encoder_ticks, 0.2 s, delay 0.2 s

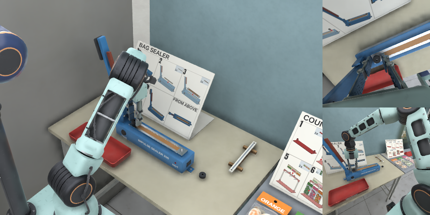R joints 12 37 45 97 -29 59 -126, 509 172 98, 0 0 -100, -20 -98 0, 34. Torso joints 285. Base. Camera -425 -657 1143, 63 47 -62, 61 -80 1
2190,2467,2557,3147,1715,2721,610,34,285,0,0,2048

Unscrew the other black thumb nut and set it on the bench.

2098,2430,2420,3138,1814,2698,1116,34,285,0,0,2048
